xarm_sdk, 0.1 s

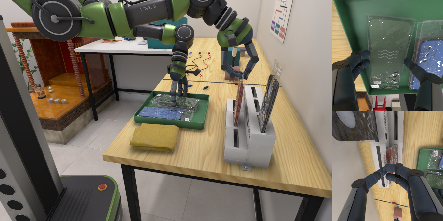R 760 -127 995, 25 -7 -96, -94 21 -26, 0, tips 0 -10 146, 12 2 139, -12 2 139. L 585 64 837, 0 0 -100, -38 -93 0, 76, tips 0 46 145, 12 -47 147, -12 -47 147. Base. Camera 568 -723 1203, -4 88 -47, 100 2 -4
right.set_servo_cartesian([760.0, -126.7, 995.1, -164.7, -0.8, -102.8])
right.set_gripper_position(0)
right.move_thumb(0.0, -9.7, 145.6)
right.move_index(11.5, 1.7, 139.0)
right.move_middle(-11.5, 1.7, 138.9)
left.set_servo_cartesian([584.6, 64.5, 837.3, 179.9, -0.2, -22.1])
left.set_gripper_position(513)
left.move_thumb(0.0, 46.2, 145.5)
left.move_index(11.5, -47.1, 146.8)
left.move_middle(-11.5, -46.8, 146.8)
base.move(0.0, 0.0, 0.0)

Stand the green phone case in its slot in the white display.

right.set_servo_cartesian([759.4, -126.9, 992.7, -164.9, -0.8, -102.8])
right.move_thumb(0.0, -11.7, 145.2)
right.move_index(11.5, 3.7, 139.0)
right.move_middle(-11.5, 3.7, 139.0)
left.set_servo_cartesian([584.2, 64.4, 854.0, 179.9, -0.1, -21.9])
left.set_gripper_position(415)
left.move_thumb(0.0, 39.4, 145.4)
left.move_index(11.5, -41.4, 146.8)
left.move_middle(-11.5, -40.2, 146.7)
base.move(0.2, 0.0, 0.0)
